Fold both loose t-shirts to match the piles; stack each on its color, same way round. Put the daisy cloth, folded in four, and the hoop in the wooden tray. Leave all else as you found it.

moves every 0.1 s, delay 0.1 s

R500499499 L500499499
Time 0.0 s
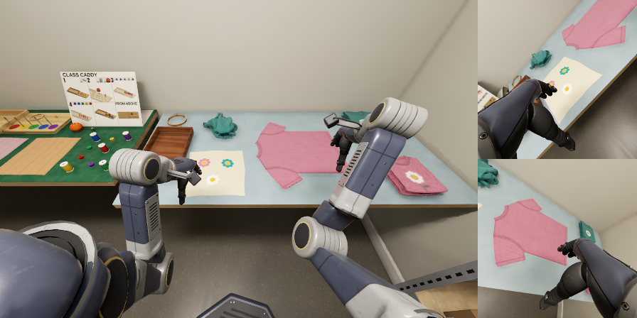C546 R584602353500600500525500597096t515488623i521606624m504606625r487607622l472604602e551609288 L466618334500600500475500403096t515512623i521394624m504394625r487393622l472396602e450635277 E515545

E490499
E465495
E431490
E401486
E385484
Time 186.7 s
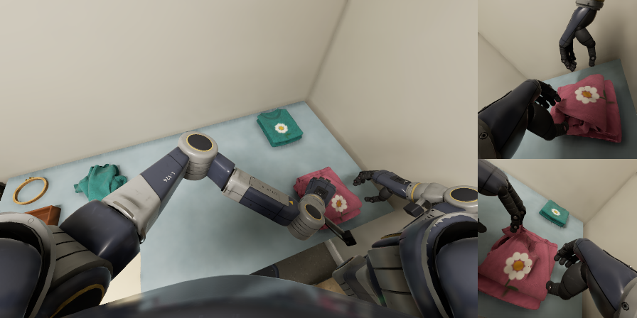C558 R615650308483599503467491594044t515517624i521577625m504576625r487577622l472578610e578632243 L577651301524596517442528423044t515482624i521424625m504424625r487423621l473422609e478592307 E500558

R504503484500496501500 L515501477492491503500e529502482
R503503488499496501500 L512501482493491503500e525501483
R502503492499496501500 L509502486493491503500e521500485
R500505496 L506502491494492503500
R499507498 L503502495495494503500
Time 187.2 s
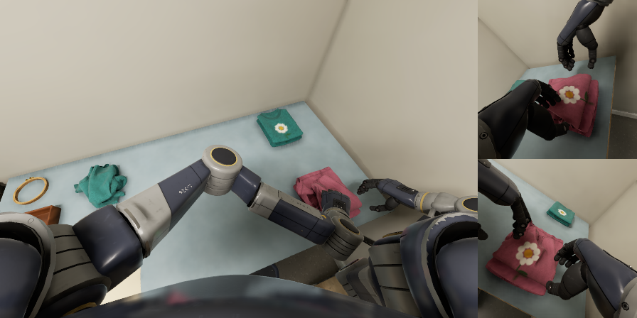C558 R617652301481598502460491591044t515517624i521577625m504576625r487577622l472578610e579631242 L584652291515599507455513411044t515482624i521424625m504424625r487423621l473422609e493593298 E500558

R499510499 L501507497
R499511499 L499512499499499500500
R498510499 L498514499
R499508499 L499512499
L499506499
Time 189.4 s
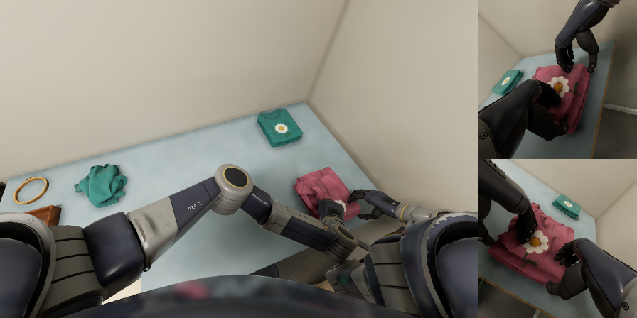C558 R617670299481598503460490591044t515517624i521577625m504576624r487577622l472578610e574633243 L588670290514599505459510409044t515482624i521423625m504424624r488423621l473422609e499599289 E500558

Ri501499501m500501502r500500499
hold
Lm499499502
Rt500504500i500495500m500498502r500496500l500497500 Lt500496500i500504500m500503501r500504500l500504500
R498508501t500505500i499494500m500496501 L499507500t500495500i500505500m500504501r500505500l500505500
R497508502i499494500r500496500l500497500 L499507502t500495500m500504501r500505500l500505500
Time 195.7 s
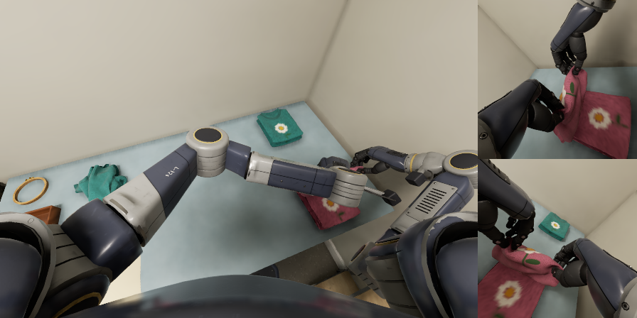C558 R607635323481598501460491591002t516547622i522565625m504563624r488561621l473563609e589628251 L581635313513599504459509409001t514462623i521447626m503444625r488453620l472450609e487584307 E500558

R493479515 L492479515
R492478516 L492478516
R492478517 L492478516
R492479517 L492479517
R492481517 L491481517e493490506
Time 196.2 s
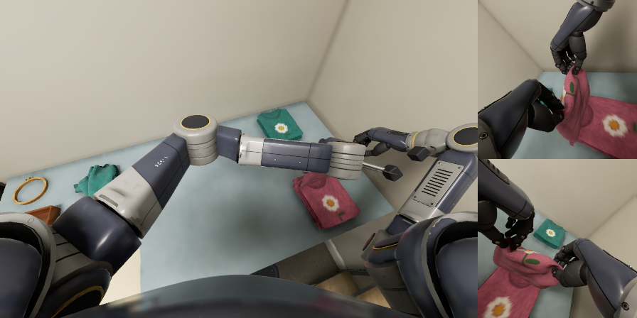C558 R604624332481598501460491591002t516547622i522565625m504563624r488561621l473563609e596623258 L578624322513599503459509409001t514462623i521447626m503444625r488453620l472450609e482579311 E500558

R492483517 L491483518e491490506
R492486518 L491486518e493492505
R491488520 L491489520e490493505
R491490521 L491490521
R491491521 L490491522
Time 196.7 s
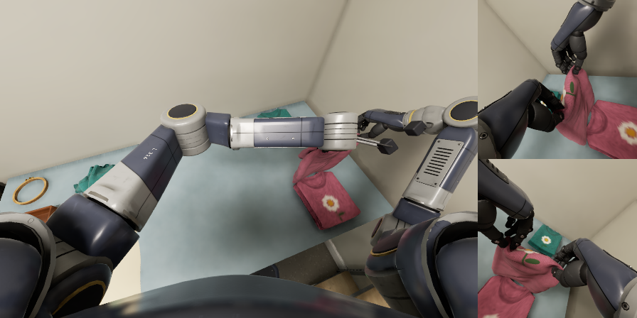C558 R600616343481598501460491591002t516547622i522565625m504563624r488561621l473563609e601617266 L574616333513599503459509409001t514462623i521447626m503444625r488453620l472450609e477575314 E500558

R491493520 L491494520
R491495519 L491495518
R492496516 L492496515
R494497513 L493497514
R495498510 L494498511
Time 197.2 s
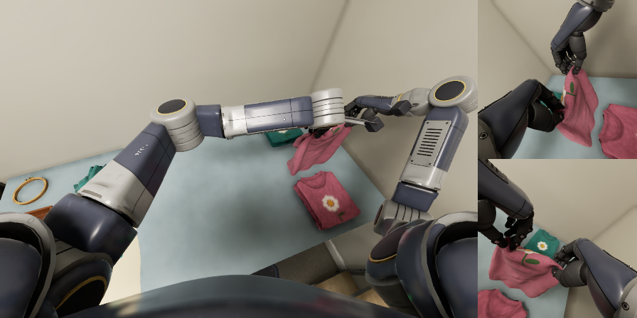C558 R596613354481598501460492591002t516547622i522565625m504563624r488561621l473563609e602613273 L569613344513599503459509409001t514462623i521447626m503444625r488453620l472450609e472574315 E500558

R495498507 L496498507
R497498503 L497499503
R499499500 L498499500
R499499499
hold
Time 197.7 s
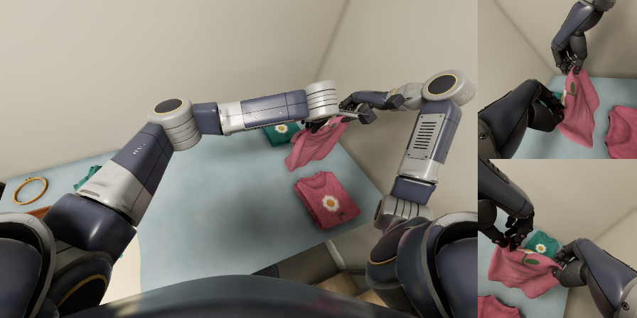C558 R594612358481598501460491591002t516547622i522565625m504563624r488561621l473563609e602612275 L568612348513599503459509409001t514462623i521447626m503444625r488453620l472450609e471574315 E500558

hold
hold
hold
hold
R499499498500499500500
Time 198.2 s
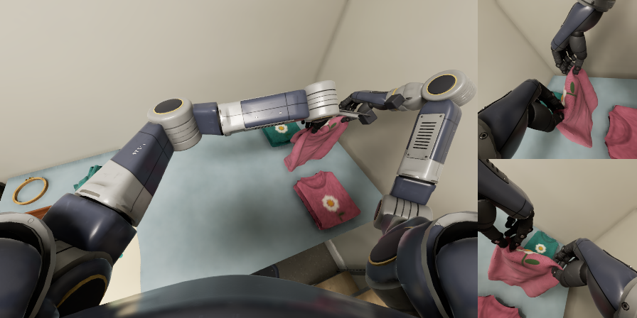C558 R594612358481598501460491591002t516547622i522565625m504563624r488561621l473563609e602612276 L568612348513599504459509409001t514462623i521447626m503444625r488453620l472450609e471574315 E500558

hold
hold
hold
hold
hold
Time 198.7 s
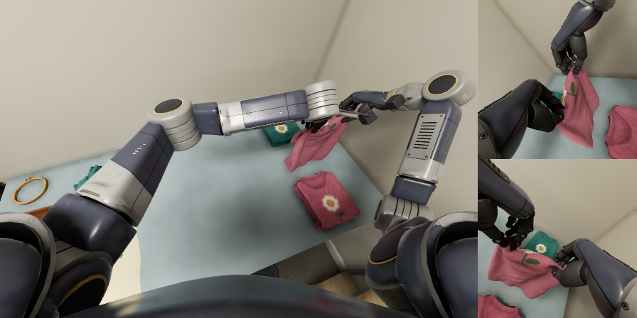C558 R594612358481598501460491591002t516547622i522565625m504563624r488561621l473563609e602611276 L568612348513599504459509409001t514462623i521447626m503444625r488453620l472450609e471574315 E500558

hold
hold
hold
R499503499 L499503499
R500507499 L500507499
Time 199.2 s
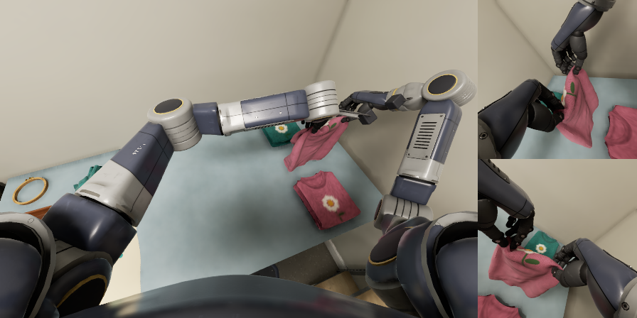C558 R594612358481598501460491591002t516547622i522565625m504563624r488561621l473563609e602611276 L568612348513599504459509409001t514462623i521447626m503444625r488453620l472450609e471574315 E500558

R501510499 L501511499
R501512499 L501513498e502503499
R501513498 L501514498
R502513498 L501513498
R502512496 L501512496
